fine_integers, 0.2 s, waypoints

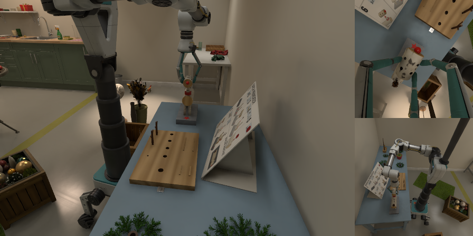R 393 129 210, 0 -1 -100, -99 -17 0, 44, tips 0 -41 199, 18 12 198, -19 12 197. Base. Camera 649 -829 511, -26 85 -46, 95 30 1
39291,12914,20971,23961,-20253,101,4411,0,-4097,19913,1834,1227,19772,-1855,1241,19747,0,0,0

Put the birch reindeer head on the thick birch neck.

39276,12903,20335,23964,-20253,106,2863,0,-2231,19611,1769,-52,19551,-1909,17,19557,-8,4,2
